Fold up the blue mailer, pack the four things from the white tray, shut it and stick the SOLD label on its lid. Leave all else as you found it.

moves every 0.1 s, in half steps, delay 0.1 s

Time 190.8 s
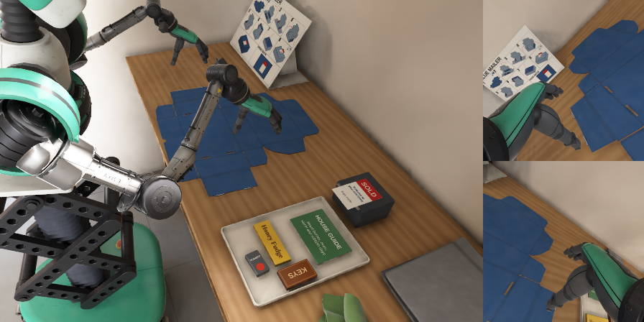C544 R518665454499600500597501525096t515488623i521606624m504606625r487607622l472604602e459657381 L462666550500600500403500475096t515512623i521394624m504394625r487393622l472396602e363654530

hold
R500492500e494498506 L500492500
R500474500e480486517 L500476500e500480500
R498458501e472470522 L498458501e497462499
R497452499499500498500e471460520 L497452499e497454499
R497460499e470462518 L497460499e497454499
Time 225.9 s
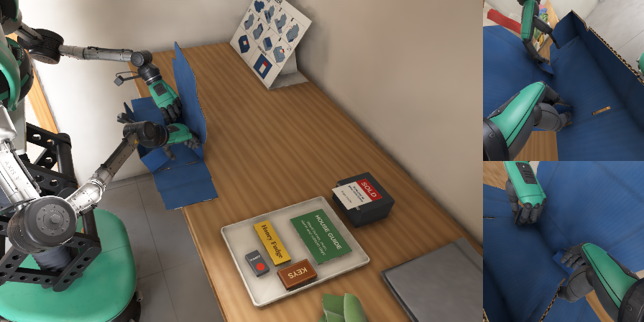C544 R462691459513598517563479574050t515514624i522579626m504579626r488578622l473581609e414643350 L447698504520597510446502584000t518461623i519448625m504450625r488452621l473452609e345651535

R507500508499504498500i499500500r500503500 L487540506
R498502473500486500500m500502500r500504500 L487536506
R494502443498474501500m500502500 L489530506
R501500432498470501500r500501500 L489524506
R513498432498470501500 L489520506
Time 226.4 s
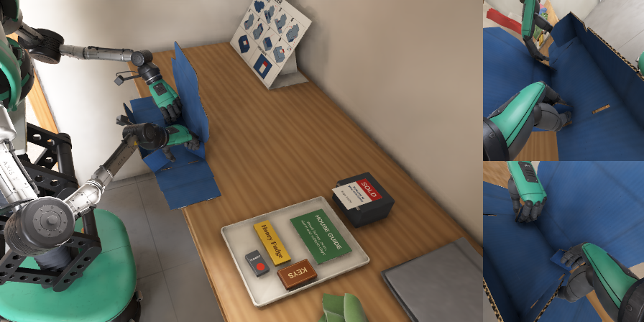C544 R461691453513598517558479579050t515514624i521579626m504579625r488581622l473581609e414642348 L447697505519598511446502584000t518460623i519448625m504450625r488452621l473452609e345651535

R523492436501472502500r500499500
R526480439501472502500
R520458451500470500500m500499500 L491520503
R504444469500468500500
R484452482498466501500
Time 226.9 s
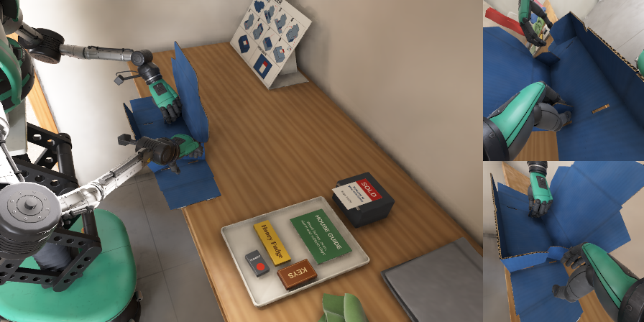C544 R466685438508598520534479592050t515514624i521579626m504580625r488580622l473581609e419619335 L447697505519598511446501584000t518460623i519447626m504450625r488452621l473452609e345651536

R467468490498466501500
R455486492501466502500
R448496494501466502500
R444500496501466502500
R450500496500468500500
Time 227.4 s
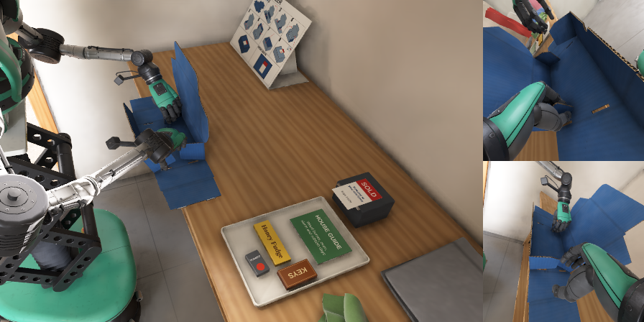C544 R454679435501598521503479598050t515514624i521579626m504579625r488580622l473581609e419611331 L447697505519598511446501584000t518460623i519447626m504450625r488452621l473452609e345651536

R470498497500480500500
hold
hold
hold
hold
hold
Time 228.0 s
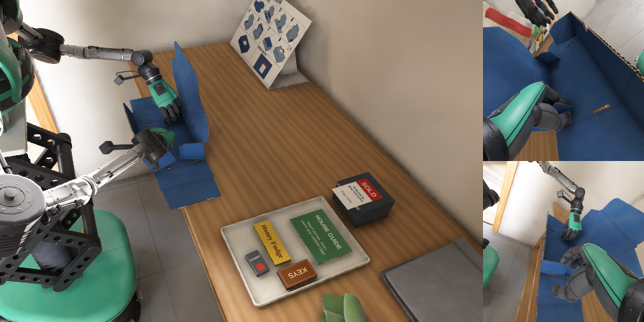C544 R449679435498598521492479597050t515514624i521579626m504579625r488580622l473581609e418611330 L447697505519598511446501584000t518460623i519447626m504450625r488452621l473452609e345651536

R498500501
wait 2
Rt502496500i500502500m500503500l500503500
Rt516480500i500514500m500505500r500497500l502506499
Rt515478500i500517499l500515496
Rt515478497i501517498l498515495
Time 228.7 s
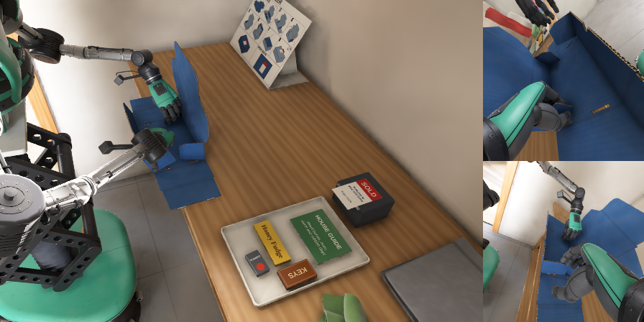C544 R448679434498598521492479597059t519509625i521583626m504581625r488579622l473584609e418610330 L447697505519598511446501584000t518460623i519447626m504450625r488452621l473452609e345651536

Rt515480492i503517496l495514495
Rt516486492i503517495l495512494
Rt514491493i502517494l496510494
Rt513497495i501516493l497509494
Rt513499496i501516492l497509493
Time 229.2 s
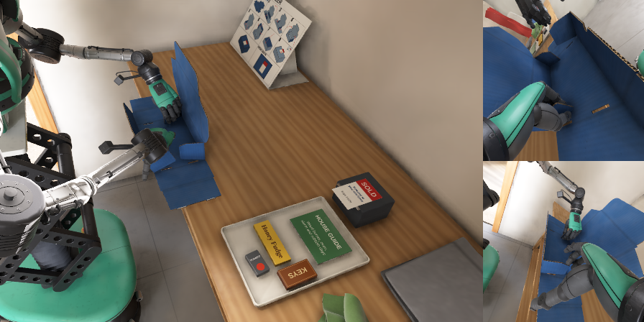C544 R448679434498598521492479597096t545479617i524612620m504584625r488577622l468606601e418610330 L447697505519598511446501584000t518460623i519447626m504450625r488452621l473452609e345651536

Rt512500496i501515491l497509493
Rt513501495i501511492l497508493
Rt515502493i501506494l497507493
Rt513502494i501506495
R499502503501500502500t511502494i501508492l498504495
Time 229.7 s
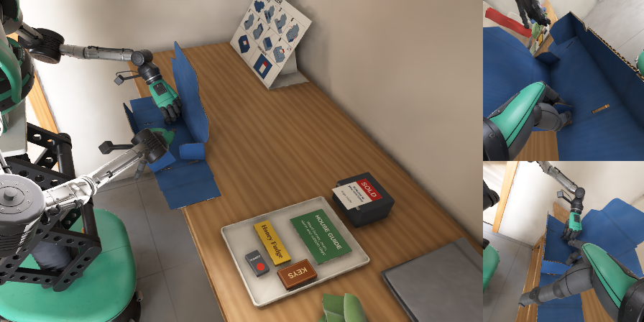C544 R448679434498598521492479597096t565479609i525632609m504584625r488577622l463619590e418610330 L447697505519598511446501584000t518460623i519447626m504450625r488452621l473452609e345651536

R497516511511492503500t510502494i501509491l499503496
R496530520523482505500t512502493
R496536525527480506500t511502493i501505494
R494538527529480505500t512503491i501505494e501558527
R490550527525480506500t513504489i501505494r500497500
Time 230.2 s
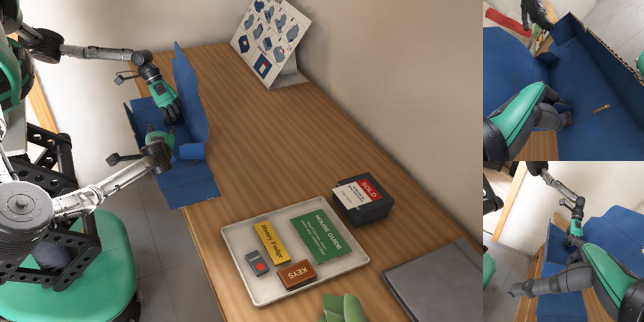C544 R447683439493594534483465592096t584484599i526641600m504584625r487579622l461624585e418618333 L447697505519598511446501584000t518460623i519447626m504450625r488452621l473452609e345651536

R487562525521484506500t513505488r501491499
R487568519509490503500t512505487i500501498m500496499r503484498
R489568512t511506487m500495499
R493562504494498502500t510506488i500498502m500497500
R496562501t508505489m500499500r504475500
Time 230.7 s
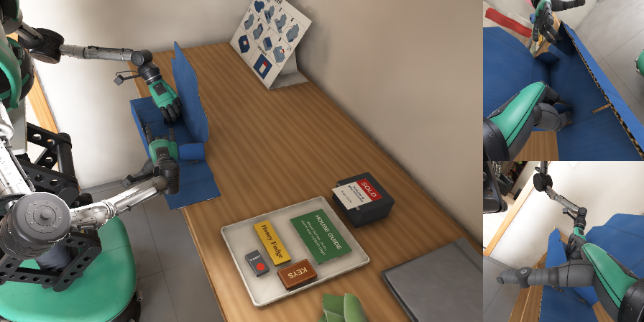C544 R446693447487585551474447581096t603490581i527645595m504584625r484594621l461624585e417633342 L446697505519598511446501584000t518460623i519447626m504450625r488452621l473452609e345650536

R505558503t508505488
R524530509t508506486m498497500
R532522508t507506487m498492501
R537522509t506507485m496489502
R538520513492502503500t506508484m496489502e522504528
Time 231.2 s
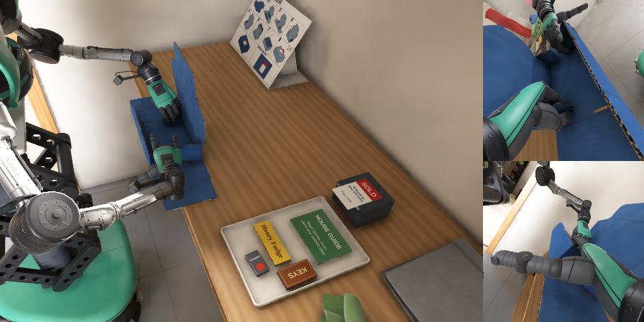C544 R449701449485586550473448581096t616500561i527643597m505591625r488570621l462624584e418639348 L446697504519598511446501584000t518460623i519447626m504449625r488451621l473452609e344651535

R538518513490500501500t505508485m495488501
R527520510484496497500t503506487
R510524505482492496500t502504491
R502528499484494497500m499493501
R501536497489496497500m499493500
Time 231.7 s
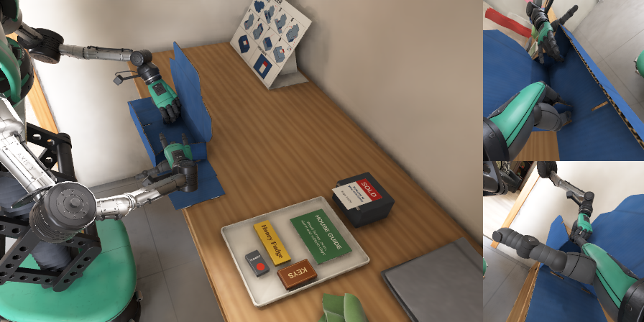C544 R455703452486589543468455583089t623510539i527643597m499584626r489570620l461624584e424639354 L446697504519598511446501584000t518460623i519447626m504450625r488452621l473452609e344651536

R501538497m499491501
hold
Ri499500500
hold
Ri499500500 Lt499486495i501510496m500504498
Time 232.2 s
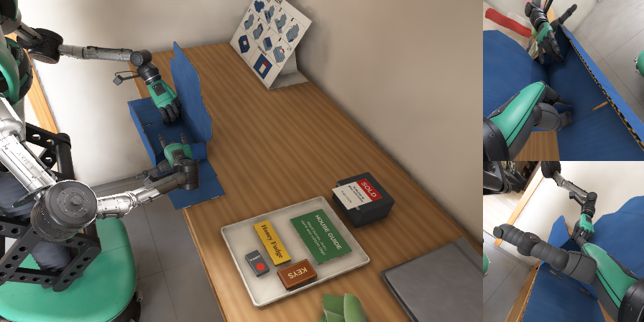C544 R455703452487589543465455583088t623511537i527643597m498584626r489570619l461624584e424639355 L446697504519598511446501584000t518460623i519447626m504450625r488452621l473452609e345651535

L496514506t500495499i500503499m500501500
L496510506t500501500i500499500m500499500r500499500
Ri501500500 L499504504i499498500m500499500r500498500l500498500
L501498504t500501500i500498500m500498500r500498500l500497500
Ri502500500 L503494503t500502500i500498500m500498500r500497500l500496500
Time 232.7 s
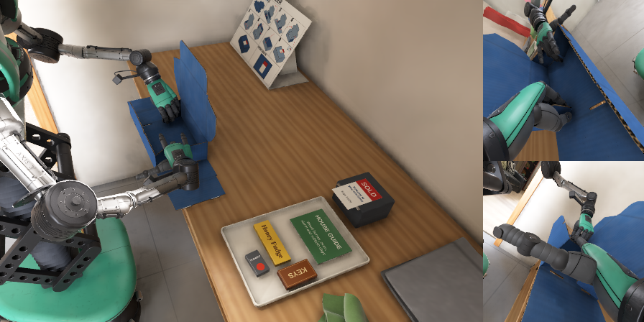C544 R455703452487589543465455582087t623511537i526644597m498584626r489570619l461624584e424639355 L445697505518598511446500584001t518462624i519445626m504448626r488450621l473451609e344650536

Rl500499501 L503486503t500506500i500493500m500493500r500493500l499494500
Rl499499501 L504468505t498513500i500488500m500487500r500489500l499483500
Ri500499501l497499500 L503450508t498514501i501487500m500487500r500485500l499485501
Ri499499501l496500499 L499424511t498509501m500489500r500487500
Ri498499501l496500499 L491410511499500503500t499502501l501493500
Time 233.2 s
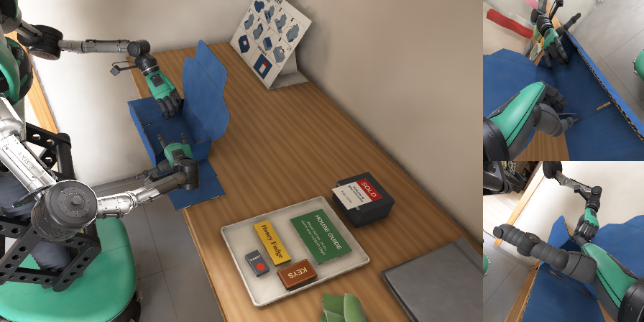C544 R455703452487589543465455582087t623511537i528643597m498583626r489570619l460622585e424639355 L444688506517598512446500584027t516475624i520433626m504434625r488436621l472434610e344649538

Ri497500500l498500499 L459434509497500505500t499499500i501499500
Ri497501499l501500500 L422468507496502508500
Ri498502498l505501500 L403494505494502508500
Ri501502498l507501501 L398506504493502511500l500499500
Ri503501499l508500502 L396512503493502511500
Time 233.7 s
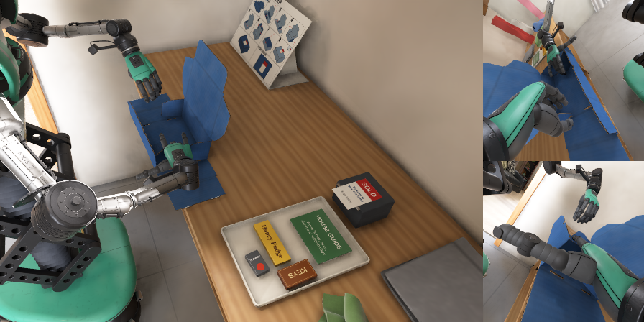C544 R455703452487589543465455582088t623511537i524644596m498583626r489569619l460624584e424639355 L426675507514599509447500584030t515475625i521430626m504430625r488430621l473429609e333642546

Ri506499500 L396512503493502511500
Ri506498502l501498503 L396514505493504511500e408426520
Ri504497503l493501498 L403522505493504511500e423406523
Ri499499501l490502496 L438554504e456442513
Ri495500500l490502496 L481582506
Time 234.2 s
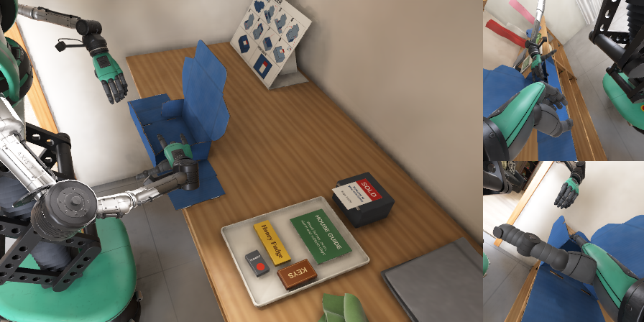C544 R455703452487589543465455582087t623511537i531643597m498583626r489569619l462623586e424639355 L398679508506600503449500586030t515475625i521430626m504430625r488430621l473428609e308623553

Ri491501499l491501496 L523566518501500497500
Ri494501499l495502495 L552532529504500492500
Ri499501500l501504495 L565512531507500489500
Ri503500500l509506494 L568504526506500487500
Ri504499500l510506494 L567500518506500487500
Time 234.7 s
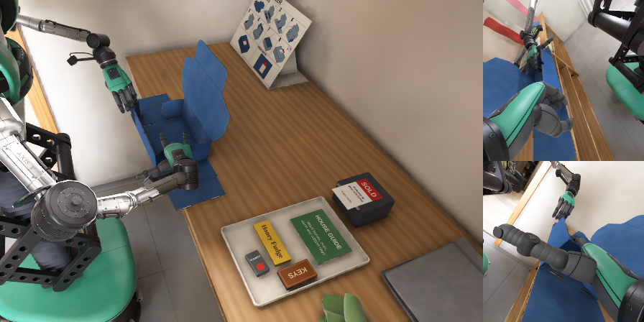C544 R455703452487589543465455582088t623511537i524644596m498583626r489569619l454625581e424639355 L407691513512599506449501586030t515475625i521430626m504430625r488430621l473428609e310631549

Ri505499500l510505493 L563498511508500487500
Ri504499500l507502496 L540498506505500490500r500499501
Ri501500500l504498503 L516502503
Ri498500500l499492512
Rl493490513 Lr499499500
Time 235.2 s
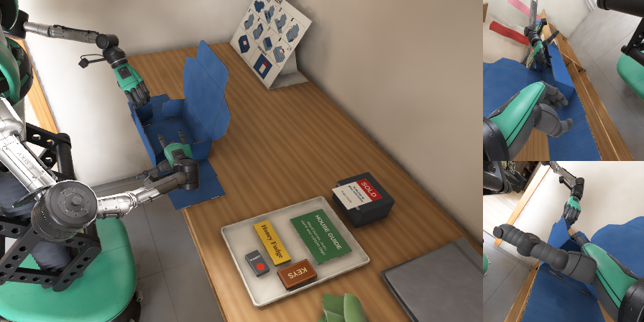C544 R455703452487589543465455582087t623511537i529643597m498583626r489569619l467629577e424639355 L417690515521597510449502586030t515475625i521430626m504431625r488431622l473428609e316637547

Ri498501500l494489512 Lr499499500
Rl494491508
Rl494494504 L513502496
Ri500499501l494501498 L535500480503500497500r500498500
Rl496508491 L553500463504500494500m500498500
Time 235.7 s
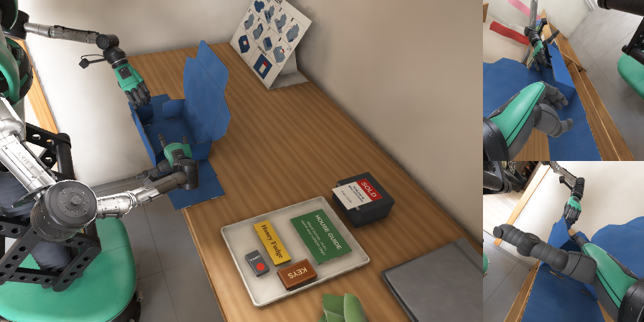C544 R455703452487589543465456583088t623511537i527644596m498583626r488569619l457615592e424639355 L418690515521597510449502586028t515475625i521430626m504434625r487431621l473428609e316637547

Ri500498501l502511489 L554500448m500494501
Rl508511487 L546502441499500503500m500492502r500501500
Ri501500500l509509488 L530502437498500507500i500498500m500498501r500501500
R499538496i500501499l509504494 L518500439496500508500
Ri500501499l505503495 L508498447497500505500
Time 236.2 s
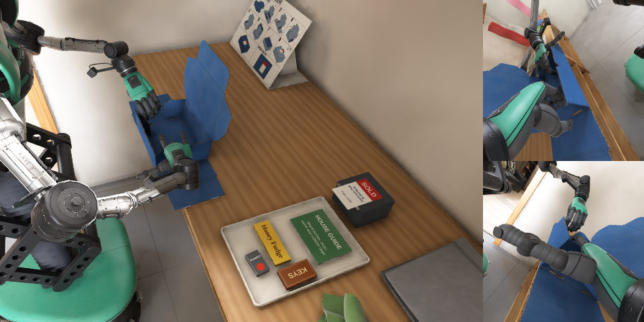C544 R455703452487589543465455582087t623511537i527642597m498583626r488569619l463630576e424639355 L428690500521597510449502586030t515475625i521431626m504429626r487430622l473428609e328647541

Rl501498504 L503498465499500504500m500501500
Rl496491513 L501500496500500500500
Rl493490513 L497502524501500496500i500499500
Ri500498503l494489513 L492504553504500492500
Ri499496506l494490509 L484504573506500487500e449468523
